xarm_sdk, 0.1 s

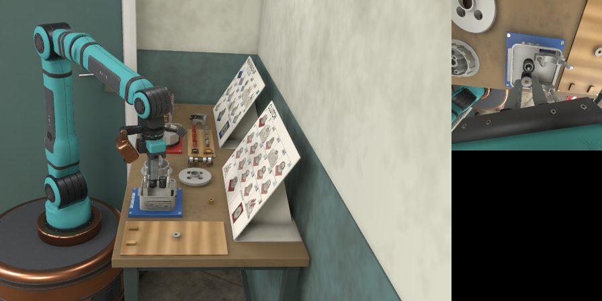R 367 -479 95, 0 0 -100, 21 -98 0, 21. Camera 265 -1710 776, 23 87 -44, 97 -22 7
arm.set_servo_cartesian([367.0, -479.3, 94.8, 180.0, -0.2, 12.2])
arm.set_gripper_position(164)

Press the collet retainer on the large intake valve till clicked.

arm.set_servo_cartesian([370.8, -497.3, 137.3, 180.0, -0.1, 9.7])
arm.set_gripper_position(248)
